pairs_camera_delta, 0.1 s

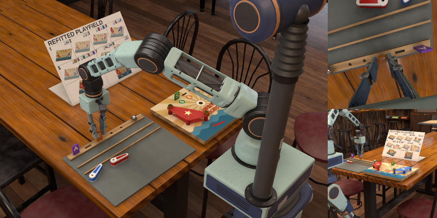R -252 86 1672, 0 79 62, -72 43 -55, 27. Base. Camera 1154, 0 -79 -61

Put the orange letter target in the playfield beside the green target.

position x=+0 y=-3 z=-2 grip=-8 | base forward=+0 left=+0 turn_left=+0.0
